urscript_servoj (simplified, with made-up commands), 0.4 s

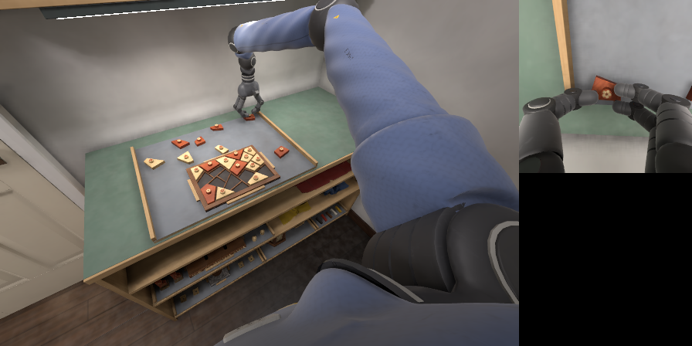R joints 106 32 -130 55 -71 28 24, 982 -494 872, 0 -1 -100, 2 100 -1, 22, tips 0 -22 159, 15 22 160, -15 22 160. Torso joints 618. Base. Camera 127 -47 1433, 59 -35 -73, -51 -86 0
servoj([1.8424, 0.5621, -2.2731, 0.9581, -1.2310, 0.4838, 0.4246])
rq_move(218)
set_thumb([0.000, -0.022, 0.159])
set_index([0.015, 0.022, 0.160])
set_middle([-0.015, 0.022, 0.160])
set_torso([0.618])
set_base([0.000, 0.000, 0.0000])

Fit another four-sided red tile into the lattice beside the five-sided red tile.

servoj([1.8307, 0.5671, -2.2670, 0.9639, -1.2201, 0.4717, 0.4313])
rq_move(236)
set_thumb([0.000, -0.019, 0.159])
set_index([0.015, 0.015, 0.160])
set_middle([-0.015, 0.015, 0.160])
set_base([0.000, 0.000, 0.0004])
